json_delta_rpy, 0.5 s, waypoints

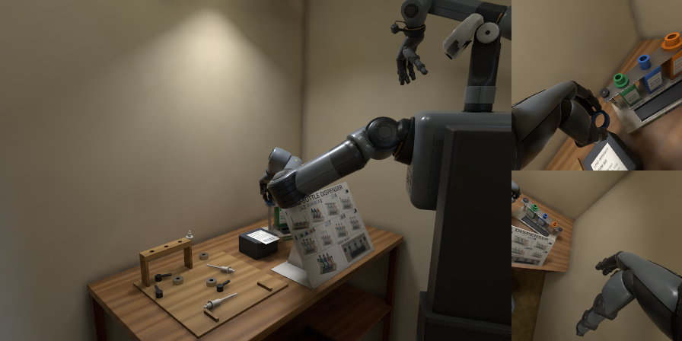R 387 117 691, -7 -39 -92, 89 39 -23, 96, tips 17 -13 122, 29 106 123, 6 107 125, -18 107 121. L 402 621 199, -2 -1 -100, -77 -64 2, 35, tips 17 -22 123, 26 -73 125, 6 -74 124, -14 -43 56. Base. Camera -967 267 653, 93 29 -23, 29 -96 -1

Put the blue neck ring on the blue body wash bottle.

{"right": {"position": {"x": 0.3, "y": 0.0, "z": -0.1}, "thumb": {"thumb_x": 0.0, "thumb_y": 0.1, "thumb_z": 0.0}, "index": {"index_x": 0.0, "index_y": -0.1, "index_z": 0.0}, "middle": {"middle_x": 0.0, "middle_y": -0.1, "middle_z": 0.0}, "ring": {"ring_x": 0.0, "ring_y": -0.1, "ring_z": 0.0}}, "left": {"position": {"x": 143.7, "y": -67.6, "z": 35.1}, "rotation": {"roll": -0.1, "pitch": -0.3, "yaw": -1.0}, "grip": 0.21, "thumb": {"thumb_x": 1.0, "thumb_y": -10.9, "thumb_z": -2.0}, "index": {"index_x": 0.2, "index_y": 4.2, "index_z": -1.3}, "middle": {"middle_x": 0.0, "middle_y": 5.8, "middle_z": -1.3}, "ring": {"ring_x": 0.2, "ring_y": 0.4, "ring_z": 0.7}}, "base": {"forward": 0.0, "left": 0.1, "turn_left": 0.0}}
